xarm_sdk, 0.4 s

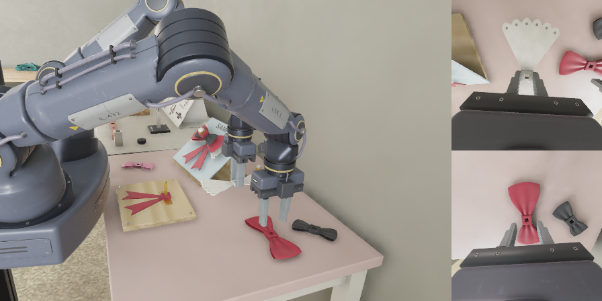R 564 -134 53, 0 0 -100, 98 19 0, 42. L 515 36 72, 0 0 -100, 18 -98 0, 25. Base. Camera 310 -743 467, 20 91 -36, 98 -19 5
right.set_servo_cartesian([563.7, -133.7, 53.1, 180.0, 0.0, 101.1])
right.set_gripper_position(327)
left.set_servo_cartesian([515.4, 35.8, 72.0, 179.7, 0.0, 10.4])
left.set_gripper_position(196)
base.move(0.0, 0.0, 0.0)

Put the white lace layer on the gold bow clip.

right.set_servo_cartesian([563.6, -133.6, 53.1, 180.0, 0.1, 101.1])
left.set_servo_cartesian([499.4, 38.1, 75.3, 179.8, 0.1, 3.5])
left.set_gripper_position(0)
base.move(0.2, 0.1, 0.0)
